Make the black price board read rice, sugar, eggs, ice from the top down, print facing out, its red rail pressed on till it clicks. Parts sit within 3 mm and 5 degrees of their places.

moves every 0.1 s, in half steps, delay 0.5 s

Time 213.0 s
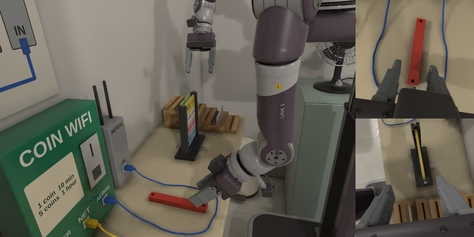C524 R514555470485588455405500531070e551442500 L503608376433570525535500594045e541499360

L499510503
L503504501
hold
hold
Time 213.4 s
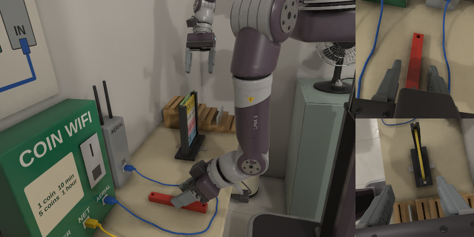C524 R513555470485588455405500531070e551442500 L491614381429565527534500594045e535507368

L501498502500500500460
L503498501500500500460
L503498501500500500467
hold
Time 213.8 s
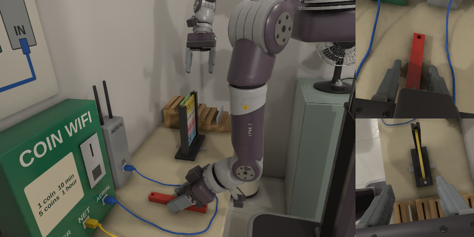C524 R514555470485588455405500531070e551441500 L489617382428564526534500594045e535511370

hold
hold
L503470505500504500500
L504438510500508500500
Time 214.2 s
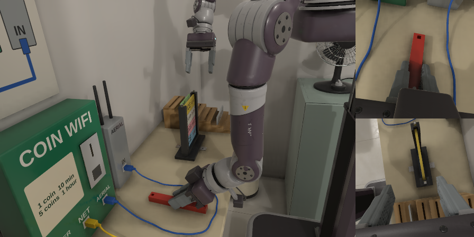C524 R513555470486588455405500531070e551442500 L489617381428564526534500594021e535511370

L503412517500520500500
L507394526501534502500
L508388528501538502500
L508388531503538501500
L509390532503540501500
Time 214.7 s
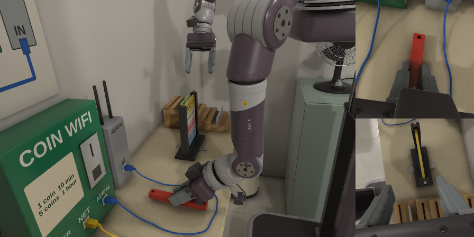C524 R513555470486588455405500531070e551442500 L489613382428565527535500594021e535509370

L510390534503540501500
L510400539503540501500
L513416546503542501500
L515436557500540500500
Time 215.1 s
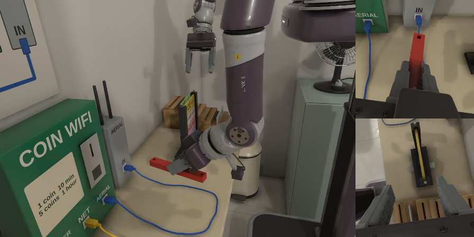C524 R513555470486588455405500531070e551442500 L491591387436565542555501583021e532487366

L517452568500540500500
L518470578503540501500
L518486585503540501500
L519494587500538500500
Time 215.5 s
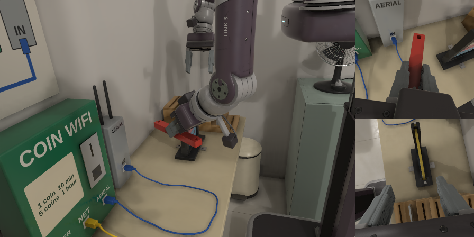C524 R513555470486588455405500531070e551442500 L492570394451565558577500564021e531466368

L519496587500538500500
L522496588500540500500
L522498588501540502500
L521498586503538501500
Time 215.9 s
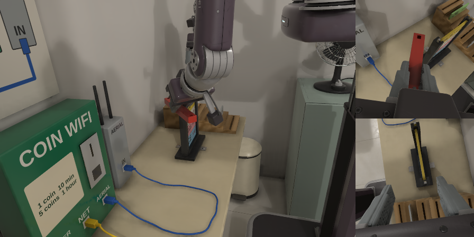C524 R513555470486588455405500531070e551442500 L495561410470564570592500539021e527457376

L520498584502538499500
L520498584500538500500
L521500582500536500500
L517510560500526500500
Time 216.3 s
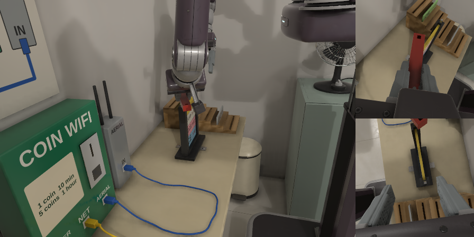C524 R513555470486588455405500531070e551441500 L498561429492565576600500510021e520456389

L510520539501516502500
L506514517501508502500
hold
hold
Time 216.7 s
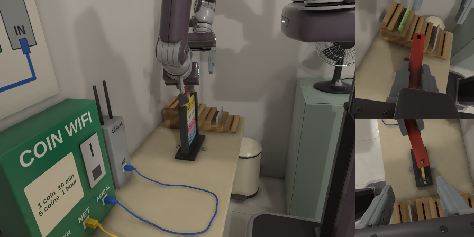C524 R513555470486588455405500531070e551441500 L502562447515564575598500481021e515458405

hold
L499506503500498500500
L496512505
L498512504500498500500
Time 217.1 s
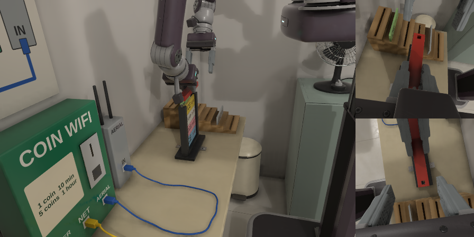C524 R513555470486588455405500531070e551441500 L503565454523564573595500470021e513462413

L501510502
L502512499
L503514501
L501514502
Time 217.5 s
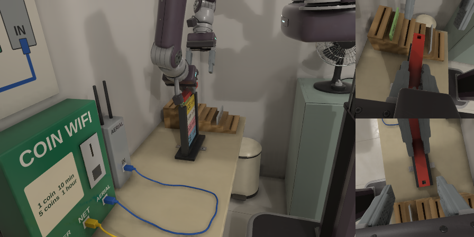C524 R514555470485588455405500531070e551441500 L503565454523564573595500470021e513463413

L501512502
L503514501
L503518501
R498500501
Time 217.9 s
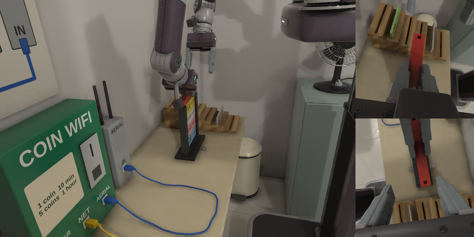C524 R513555470485588455405500531070e551441500 L503569454522564573596500471021e512466413

hold
hold
L501504502
L501494502
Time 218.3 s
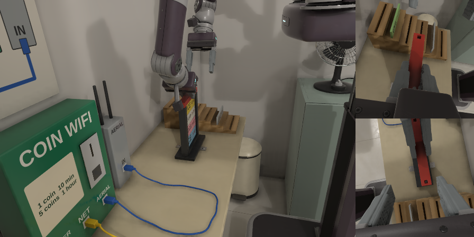C524 R514554470485588455405500531070e551441500 L503570454522564573596500471021e512468413

L501492502
hold
hold
hold
L501494502
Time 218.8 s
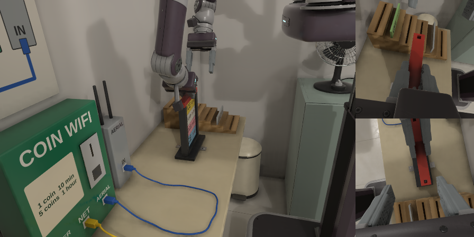C524 R514555470485588455405500531070e551442500 L503570454522564573596500471021e512468413

L501496502500500500529
hold
hold
hold
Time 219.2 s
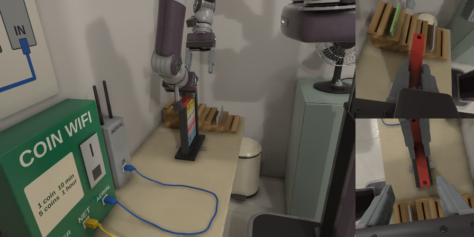C524 R513555470486588455405500531070e551441500 L503570455522564573596500471021e512467413

R504498502 L504496500
R517494508 L503480493
R534488516 L505462485
R544484522 L524452471
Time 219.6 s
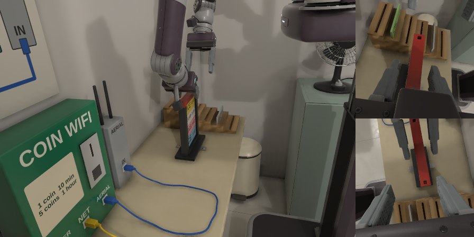C524 R513555470485588455405500531070e551441500 L502570455522564573596500471050e512467413

R548482527 L544450458
R548482527 L558454449
R547482525 L562460449
R542486521 L562464449
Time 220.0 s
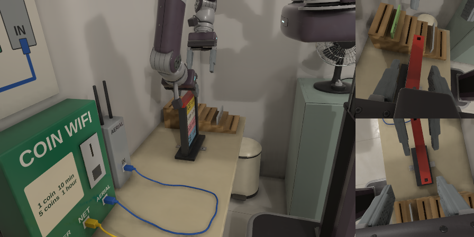C524 R515554471485588455405500531070e552441500 L502567453522564573596500471050e512465413

R535490518 L560468453
R521492511 L549474462
R508496505 L536480475
L520490487
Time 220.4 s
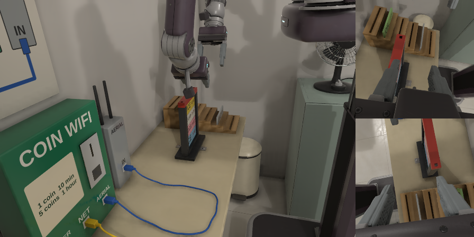C524 R525550477485588455405500531070e557436504 L512557444521564574596501472050e516454405

L507496496
hold
hold
hold
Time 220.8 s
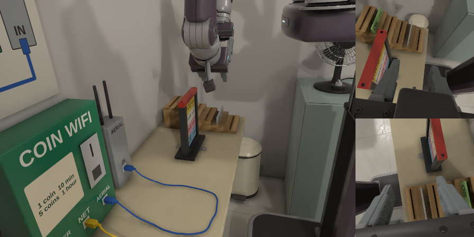C524 R531548480485588455405500531070e561432507 L523551435521564574596501472050e523446397

hold
hold
hold
hold
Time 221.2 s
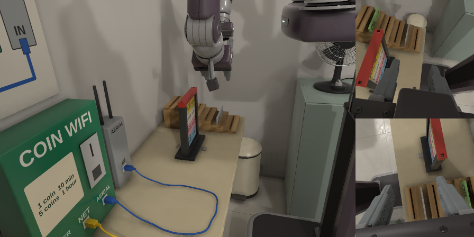C524 R531548480486588456405500531070e561432507 L525550433522564573596500471050e524445395

hold
hold
hold
hold
hold
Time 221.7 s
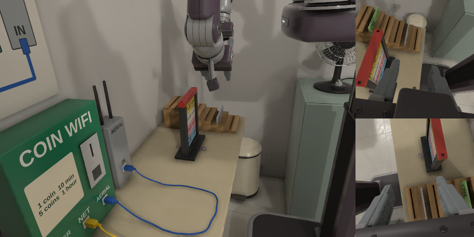C524 R531548480486588456405500531070e561432507 L525550433522564573596500471050e524445395

hold
hold
hold
hold
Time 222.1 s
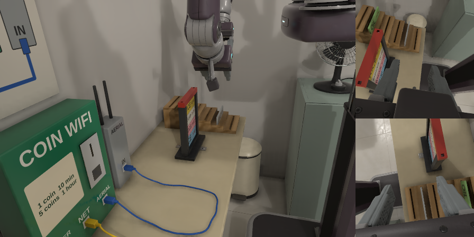C524 R531548480486588456405500531070e561432507 L525550433522564573596500471050e524445395

done
